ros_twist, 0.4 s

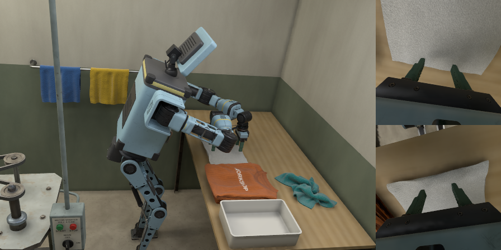R 376 8 854, 0 0 -100, -2 100 0, 64. L 553 7 853, 1 -1 -100, 0 100 -1, 65. Base. Camera -169 -1777 1981, 18 86 -47, 98 -15 11

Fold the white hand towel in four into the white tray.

right_twist: {linear: {x: 0.002, y: -0.008, z: -0.058}, angular: {x: 0.00, y: 0.00, z: 0.00}}
right_gripper: {position: 0.064}
left_twist: {linear: {x: 0.000, y: 0.010, z: -0.063}, angular: {x: 0.00, y: 0.00, z: 0.00}}
left_gripper: {position: 0.065}
cmd_vel: {linear: {x: 0.000, y: 0.000}, angular: {z: 0.000}}
